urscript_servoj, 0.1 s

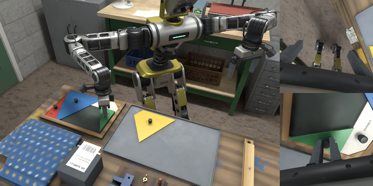R joints 93 105 -96 121 -95 86 118, 280 -463 902, 3 -3 -100, -98 22 -4, 16. L joints 113 29 -90 88 -70 102 -119, 452 113 1091, 0 0 -100, 0 -100 0, 110. Torso joints 375. Base. Camera 1020 -606 1627, -71 31 -63, 39 92 1
servoj([1.6272, 1.8372, -1.6801, 2.1088, -1.6505, 1.5080, 2.0642]) # right
rq_move(218) # right
servoj([1.9720, 0.5047, -1.5694, 1.5291, -1.2229, 1.7761, -2.0793]) # left
rq_move(0) # left
set_torso([0.375])
set_base([0.000, 0.000, 0.0000])

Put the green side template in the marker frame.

servoj([1.6216, 1.8369, -1.6864, 2.1084, -1.6555, 1.4971, 2.0637]) # right
rq_move(237) # right
set_base([0.000, 0.000, -0.0001])
